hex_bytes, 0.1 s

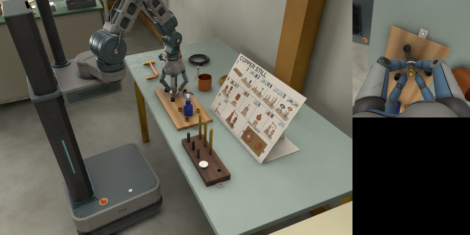R -41 756 1254, 0 100 0, 100 0 -8, 36, tips 0 -28 157, 27 0 157, 0 27 157, -27 0 157. Base. Camera 1534, -3 60 80, 100 4 0

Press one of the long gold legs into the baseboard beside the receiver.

7FF80079A800800800D188008168027DA8008008007DC80081F800800800800800
